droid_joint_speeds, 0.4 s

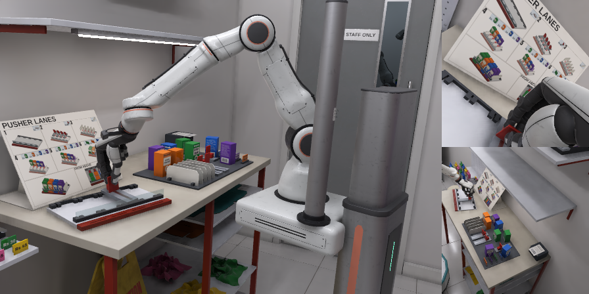R joints -40 24 107 -69 42 74, 599 321 85, 5 -12 -99, 100 -3 5, 0, tips 21 57 176, 34 77 178, 9 77 177, -15 60 80, -31 59 73. Torso joints 541. Base. Camera -509 1142 513, 61 -76 -22, -78 -63 5

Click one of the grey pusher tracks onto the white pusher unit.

[0.02, 0.04, -0.07, 0.13, 0.00, -0.14, 1.00, 0.000, 0.000, 0.000, 0.000, 0.000, 0.000, 0.000, 0.000, 0.000, 0.000, 0.000, 0.000, 0.000, 0.000, 0.000, 0.000, 0.000, 0.000, 0.000]
